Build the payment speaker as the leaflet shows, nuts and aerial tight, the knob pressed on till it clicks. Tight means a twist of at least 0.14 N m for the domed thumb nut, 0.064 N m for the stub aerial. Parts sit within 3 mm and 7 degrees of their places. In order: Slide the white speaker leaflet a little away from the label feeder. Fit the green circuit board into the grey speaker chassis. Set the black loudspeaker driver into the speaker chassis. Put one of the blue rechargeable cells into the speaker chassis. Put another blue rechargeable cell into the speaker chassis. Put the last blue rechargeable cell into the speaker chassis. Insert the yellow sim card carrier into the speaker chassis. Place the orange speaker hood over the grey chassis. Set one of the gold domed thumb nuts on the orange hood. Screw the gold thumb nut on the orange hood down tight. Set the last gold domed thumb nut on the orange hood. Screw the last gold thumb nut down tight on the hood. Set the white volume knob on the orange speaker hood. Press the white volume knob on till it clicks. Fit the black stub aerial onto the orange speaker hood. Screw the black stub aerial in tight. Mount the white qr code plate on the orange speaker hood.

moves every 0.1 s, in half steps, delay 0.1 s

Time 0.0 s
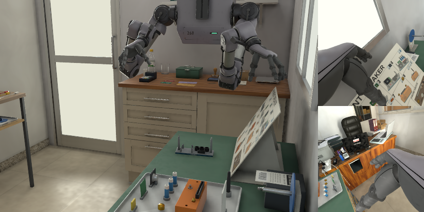C515 R473546603525570433406502466096t515488623i526605624m505606625r484606622l460602603e456566699 L598554552497596474436519575096t515512623i526395624m505394625r484394622l460398603e583571638

hold
R511516501503494500500 L514502498493502495500
R530544503506484500500 L534504496485506489500
R546566510507476499500 L550514501480512483500
R553574514506472497500 L556528511480516478500
R554574518506472497500 L553540523484520477500
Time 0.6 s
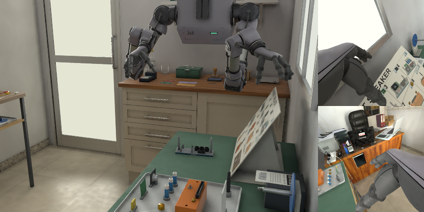C515 R482559604535573441412504452096t515488623i526605624m505606625r484606622l460602603e464571708 L608557552506592461446535576096t515512623i526395624m505394625r484394622l460398603e596577648

R557578524506472497500 L549550534486524475500
R559576530503474497500 L541556546490528474500
R559576536502476496500 L534562558496532474500
R555570540499480496500 L525564564500532479500
R552566542497484497500 L518566567505534482500
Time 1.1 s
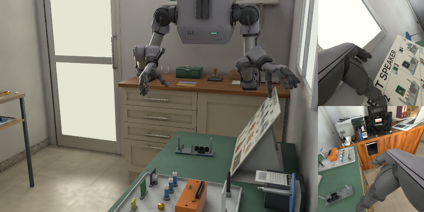C515 R498579613550573453426507433096t515488623i526605624m505606625r484606622l460602603e481574728 L618572565515587452478550584096t516512623i526395624m505394625r484394622l460398603e624579679

R549558545499486499500 L513568574508534485500
R544554546499488499500 L510568577511532488500t498500500
R539546546499492499500 L510562559513522491500t493501500m500507502
R534540547499494499500 L511546530509512492500t485504499m500513503
R525528534 L514536512t483506498i499508503m500518504
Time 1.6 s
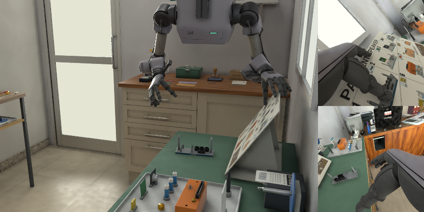C515 R509593625555572457433507426096t515488623i526605624m505606625r484606622l460602603e496570745 L618582579510588454500546589096t532508624i527387621m505381622r484394622l460398603e641570698

R513514518 Lt480507498i499510504m500520505
R504504507500500500500 Lt478508497i499512505m500523505
Lt476508497i499514505m500525505
Lt474508496i498515505m500527504
Lt474507496i498515505m500528504
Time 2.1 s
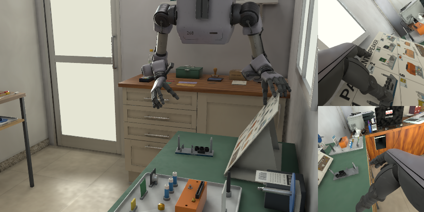C515 R510594627555571457434506425096t515488623i526605624m505606625r484606622l460602603e498569748 L618581579509588453500548588096t528513623i526390622m505385623r484394622l460398603e641570698

R505498506500500497500 Li499514505m500528504
R507496505499502493500 Lt477503497i499514505m500528504
R510492502496504487500 Li498515505m500529504
R513486499494506478500 Lt478501498m500530503
R514478495493508471500 Lt478499499i498516505m500531503
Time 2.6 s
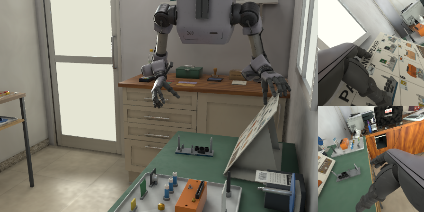C515 R512592625561564453432511427096t515488623i526605624m505606625r484606622l460602603e498569748 L618581579509587452500549587096t526517621i526392623m505387624r484394622l460398603e641570698

R513472494492510464500 Lt479497500m500532502
R512466492488512454500 Lt479495500i498516505m500533502
R508460490487516447500 Lt479494501m500534502
R499456490489520440500 Lt480493501i498517505m500535502
R488452489488522433500 Lt480491501m500536501
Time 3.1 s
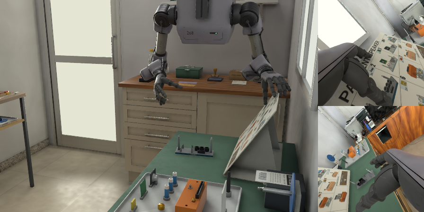C515 R513580621574528439433535434096t515488623i526605624m505606625r484606622l460602603e497569748 L618581579508587451500549587096t525517621i526392624m505388624r484394622l460398603e641569698

R474452489490524429500 Li498518505m500536501
R458454489491528422500 Lt480489502m500537501
R441456491490532415500 Lt480488503i498519505m500538501
R422466495493536409500 Lt481486503m500537500
R408480499494540406500 Lt481485503
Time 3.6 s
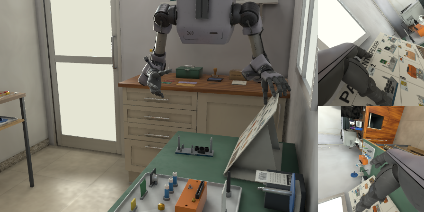C515 R498566616554471421459573445096t515488623i526605624m505606625r484606622l460602603e494568748 L618581579508587452500548588096t524516622i526393624m505389624r484394622l460398603e642569698

R392496503494544401500 Lt482485503i498520505
R385518510497544401500 Lt482484503
R373538517497546398500 Lt482483503
R370560529498550397500 Lt482482503
R379582539501552397500
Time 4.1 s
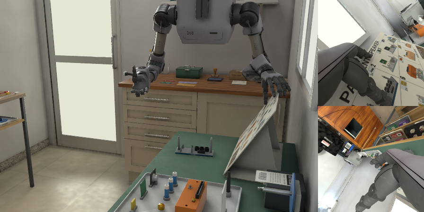C515 R462571617476452415516584448096t515488623i526605624m505606625r484606622l460602603e493568747 L617581579508587452500548588096t524516622i526393624m505390624r484394622l460398603e642569698

R388602549501554397500 Lt482481504
R399620561503558398500
R421630568504558402500 Li498521505
R438630572502562401500
R458610564495568399500
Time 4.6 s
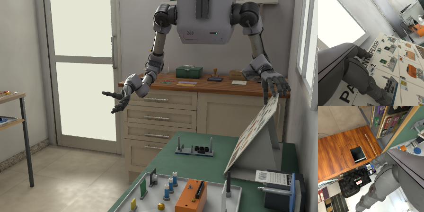C515 R433604632416509446551550430096t515488623i526605624m505606625r484606622l460602603e491568747 L617581579508587452501548588096t524515622i526392624m505389624r484394622l460398603e642569698

R485576543487568404500
R507548523481566413500 Lt482482503i498522505
R521534514483562421500 Lt482481503
R531530510485556427500 Lt482481504i498523505
R535526506488548436500 Lt482480504
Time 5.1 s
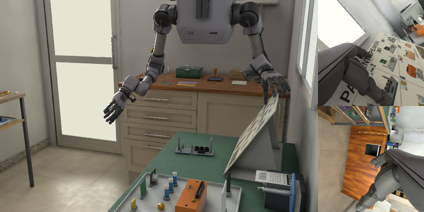C515 R434620640431571488522505402096t515488623i526605624m505606625r484606622l460602603e493571742 L617581579508588452501548588096t524515622i526392623m505390624r484394622l460398603e642569698

R537522505489544443500 Lt483480504i498524505
R537516502490538450500 Lt483480504
R534512502494532457500 Li498525505
R531510502496526463500
R525506501497520473500 Lt483480504i497526505
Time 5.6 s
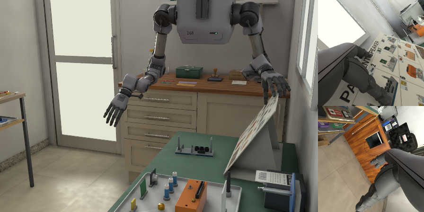C515 R444625639467595500487495401096t515488623i526605624m505606625r484606622l460602603e494573738 L617581579508587452501548588096t524514622i526392623m505390624r484394622l460398603e642569698

R521506503498516480500
R515504505499510487500 Li497527506
hold
R504502507500500497500 Li497528506
Lt483479504
